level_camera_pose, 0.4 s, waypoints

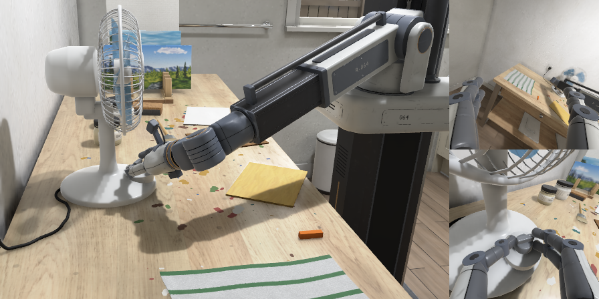R -177 419 985, -62 42 66, 64 -22 74, 24, tips 0 -21 145, 12 20 146, -12 20 146. L 693 138 718, -90 17 -40, -44 -41 80, 126, tips 0 75 145, 12 -74 147, -12 -74 147. Camera 476, 1 36 93, 100 -4 0
R456605496438542566564478574024t500500500i500500500m500500500 L673535430410517460456459580126t500500500i500500500m500500500

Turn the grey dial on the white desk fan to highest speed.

R459603494438545565563478575034t500495500i500506500m500506500
